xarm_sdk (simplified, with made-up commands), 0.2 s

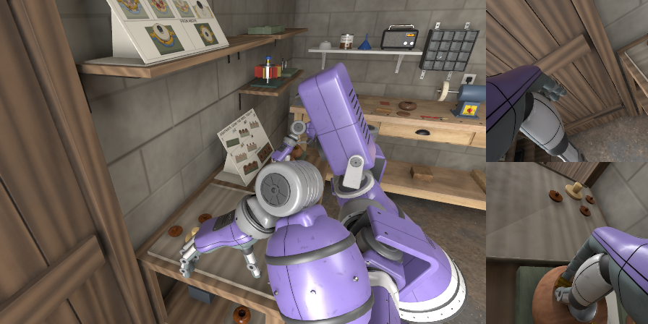R 329 -412 943, 0 -1 -100, 68 73 -1, 4, tips 16 33 124, 16 59 126, 6 45 62, -10 43 56. L 369 350 1202, 0 0 -100, -100 0 0, 96, tips 15 12 123, 21 -106 124, 4 -106 125, -13 -107 122. Base. Camera 258 654 1592, 20 -85 -49, -98 -22 -2
right.set_servo_cartesian([329.1, -412.0, 943.4, -179.5, 0.4, 136.9])
right.set_gripper_position(35)
right.move_thumb(15.9, 33.0, 123.9)
right.move_index(15.7, 58.7, 125.8)
right.move_middle(6.5, 45.3, 62.5)
right.move_ring(-9.9, 43.0, 55.7)
left.set_servo_cartesian([369.5, 350.2, 1202.2, 180.0, 0.0, -90.0])
left.set_gripper_position(850)
left.move_thumb(15.0, 12.0, 123.1)
left.move_index(21.1, -105.7, 124.2)
left.move_middle(4.0, -106.2, 125.3)
left.move_ring(-12.5, -106.9, 121.5)
base.move(0.0, 0.0, 0.0)

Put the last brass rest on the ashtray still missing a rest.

right.set_servo_cartesian([329.2, -411.9, 942.6, -179.4, 0.4, 136.9])
right.set_gripper_position(43)
right.move_thumb(15.9, 32.0, 124.0)
right.move_index(15.7, 60.2, 125.9)
right.move_middle(6.5, 45.3, 62.4)
right.move_ring(-9.9, 43.1, 55.8)
left.set_servo_cartesian([369.6, 350.2, 1202.2, 180.0, 0.0, -90.0])
base.move(-0.1, 0.0, 0.0)
